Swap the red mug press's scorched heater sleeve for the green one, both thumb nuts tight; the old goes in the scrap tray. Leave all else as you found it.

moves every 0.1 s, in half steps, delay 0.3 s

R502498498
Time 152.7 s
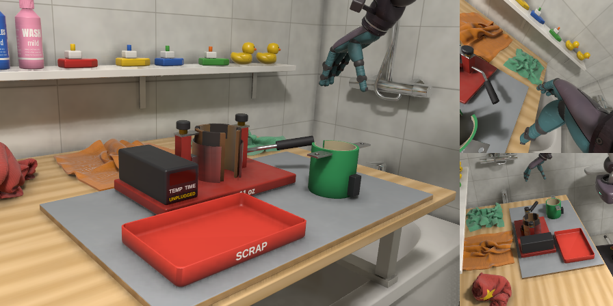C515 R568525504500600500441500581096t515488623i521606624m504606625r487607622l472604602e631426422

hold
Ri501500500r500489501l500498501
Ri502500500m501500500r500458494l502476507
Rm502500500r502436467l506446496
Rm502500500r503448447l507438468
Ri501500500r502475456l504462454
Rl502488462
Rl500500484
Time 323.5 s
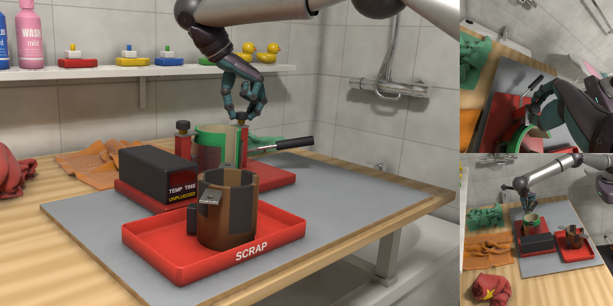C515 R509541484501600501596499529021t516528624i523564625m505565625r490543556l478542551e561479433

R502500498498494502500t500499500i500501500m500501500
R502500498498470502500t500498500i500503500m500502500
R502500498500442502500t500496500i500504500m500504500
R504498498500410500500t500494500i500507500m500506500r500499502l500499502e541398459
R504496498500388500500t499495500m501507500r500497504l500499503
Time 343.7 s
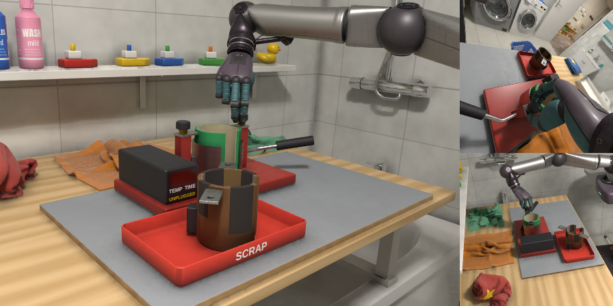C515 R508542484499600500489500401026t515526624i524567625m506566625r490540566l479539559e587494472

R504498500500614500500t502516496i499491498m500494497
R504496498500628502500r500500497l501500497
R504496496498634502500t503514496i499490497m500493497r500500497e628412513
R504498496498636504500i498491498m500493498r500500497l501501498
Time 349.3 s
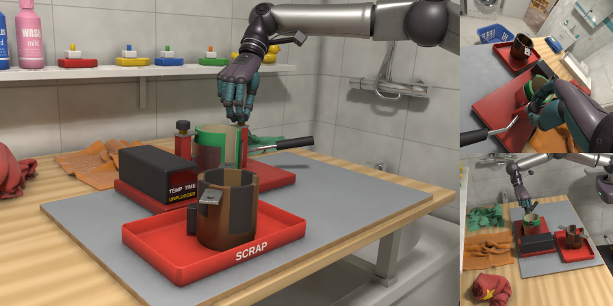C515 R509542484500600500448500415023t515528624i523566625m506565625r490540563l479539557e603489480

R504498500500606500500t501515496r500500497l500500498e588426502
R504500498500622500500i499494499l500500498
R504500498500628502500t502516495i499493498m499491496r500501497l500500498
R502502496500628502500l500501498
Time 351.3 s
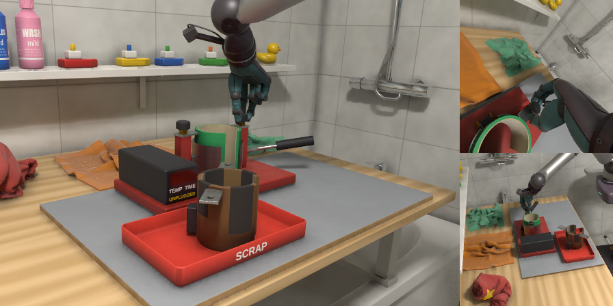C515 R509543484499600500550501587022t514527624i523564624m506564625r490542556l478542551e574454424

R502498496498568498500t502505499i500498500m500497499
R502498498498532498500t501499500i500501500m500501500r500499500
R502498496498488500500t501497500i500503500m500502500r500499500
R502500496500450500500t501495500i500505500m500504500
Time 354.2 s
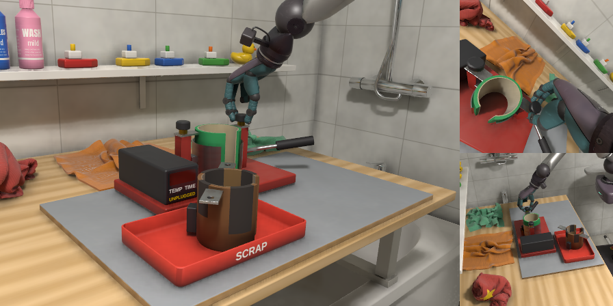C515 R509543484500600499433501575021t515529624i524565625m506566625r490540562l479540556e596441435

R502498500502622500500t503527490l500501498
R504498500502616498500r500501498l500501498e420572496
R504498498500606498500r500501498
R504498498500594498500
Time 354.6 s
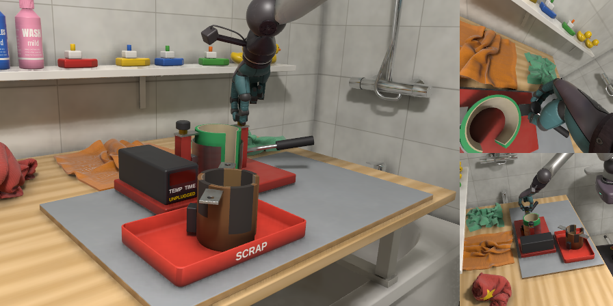C515 R509543484500600499492501600021t515529624i524564625m506565625r490540559l479540553e583445424

R504498498500584500500
R504498498500576500500r499502499l500501499
R504498498500568500500
R504498498498560500500
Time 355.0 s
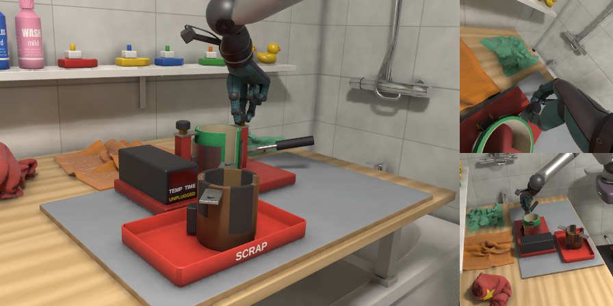C515 R509543484500600500552500586021t514529624i524564625m506565625r490542556l478541551e571457424

R506498498498552500500t508527490m499484493
R506498498498538500500
R506498496500524500500
Rt511527490
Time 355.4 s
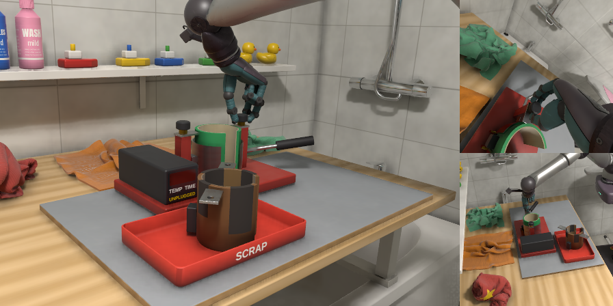C515 R508543484500600501581500558020t511529624i525563625m506566626r490543556l478542550e564468427

hold
hold
R504496498498500500500
Rt512527489
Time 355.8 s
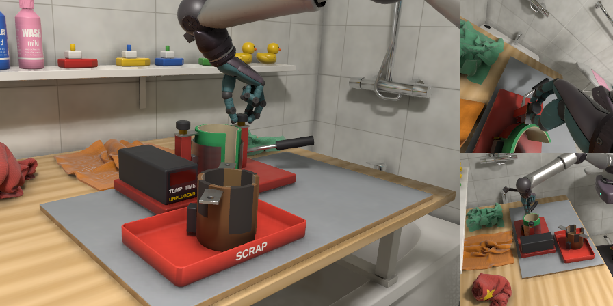C515 R508543484500600501590500543020t510529624i525563625m506565625r490543556l478542550e562473430

hold
Rt510522493i497491497m500487495
R504496498500494500500t504508498i499496499m500495498
R504496498500488500500t499499500i500501500m500501500
R504496500500484500500t499497500i500503500m499503500
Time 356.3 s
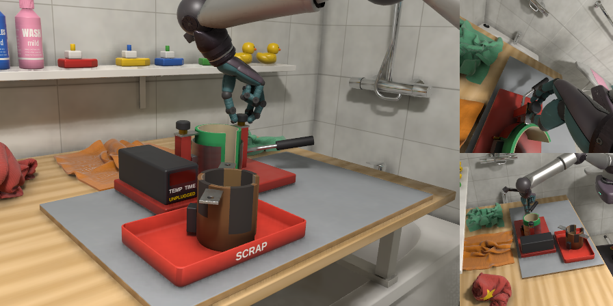C515 R508543484500600500590500543020t511530624i525564625m506565625r490543556l478542550e562474430

R504496500500484500500t499495500i500504500m500505500
R504482500500486500500t502484500i500515500m500515500r500499502l500499501
R504464500500488502500t503481500i499518500m500516500r500498506l501498505
R502436500500478502500t503486500i499514500r500498504l500498504
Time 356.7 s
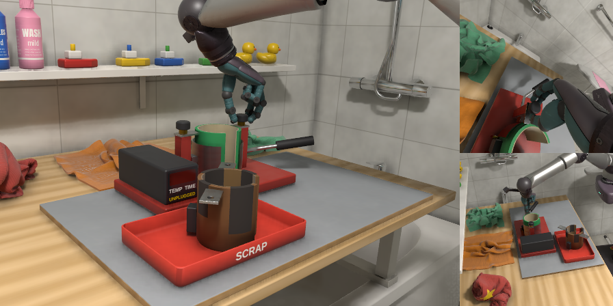C515 R509543484500600500588500547024t511527624i525566625m506567626r490543556l478542550e563472429

R504414500500462500500t502494500r500499507l501498506
R512398494500444500500i499501500r500499505l500500503
R526392485500430500500r500499505l500501503
R541396475500422500500m501500500r500500502l501500502e605376457
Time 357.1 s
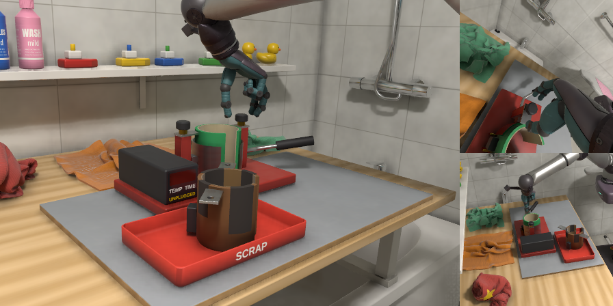C515 R509538484500600500584500555058t513510624i525583625m506583626r490541560l478540554e565468427

R555406465500418500500r500500501l501499502
R561434461500420500500
R563460460500422500500
R553484467500438500500
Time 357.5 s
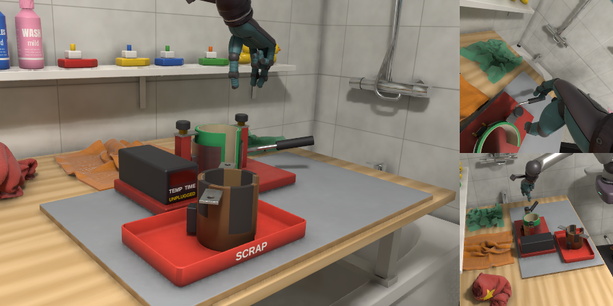C515 R512519481500600500554500584061t514509624i524584625m506584626r490540566l478540558e582445419

R539494475500454500500
R522498485
hold
R506498496500496500500
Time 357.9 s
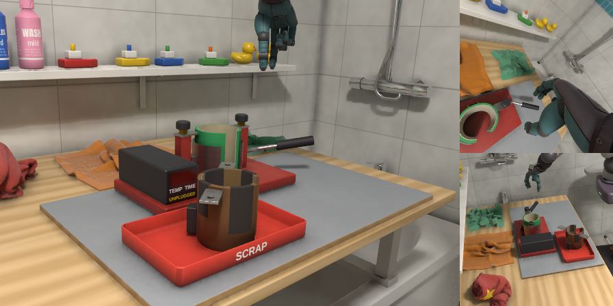C515 R521513476500600500519500598061t514509624i524584625m507584626r490540566l479539559e597434415

R504498498
hold
hold
hold
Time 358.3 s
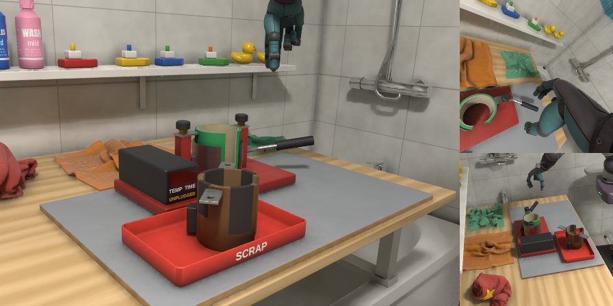C515 R523513474500600500508500600061t514509624i524584625m507584626r490540566l479539559e602432414

hold
hold
hold
hold
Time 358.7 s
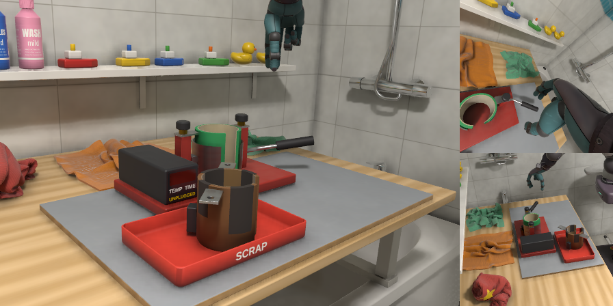C515 R523513474500600500507500600061t514509624i524584625m507584626r490540566l479539559e602432414

hold
hold
hold
hold
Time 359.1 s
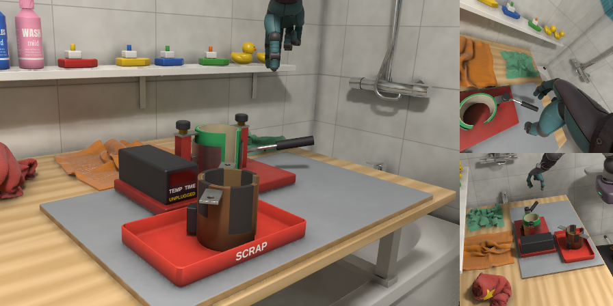C515 R523513474500600500507500600061t514509624i524584625m507584626r490540566l479539559e602432414

done
